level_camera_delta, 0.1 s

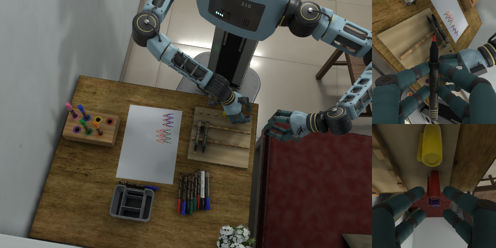R 273 1180 521, 58 81 -11, 19 0 98, 24, tips 19 -20 131, 19 20 131, -19 21 131, -19 -20 131. L 338 1069 430, -72 67 16, -45 -64 63, 6, tips 19 11 130, 19 -11 130, -19 -12 130, -19 11 130. Base. Camera 1235, 4 93 38, 100 -4 0

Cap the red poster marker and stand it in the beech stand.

R500500500500500500494t500505500i500495500m500495500r500504501 L500500500500500500494t500465476i500549442m500549444r500452446
